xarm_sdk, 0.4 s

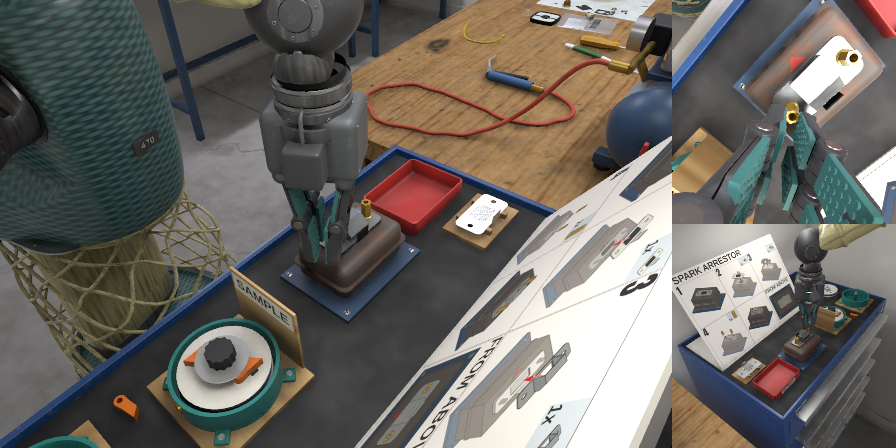R 696 -204 93, 0 0 -100, 97 25 0, 9. Camera 894 -517 438, -38 64 -67, 88 46 -5
arm.set_servo_cartesian([696.1, -204.0, 92.9, 179.9, 0.1, 104.7])
arm.set_gripper_position(69)

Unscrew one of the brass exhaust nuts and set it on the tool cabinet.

arm.set_servo_cartesian([699.3, -203.1, 92.6, 179.6, -0.1, 116.4])
arm.set_gripper_position(3)
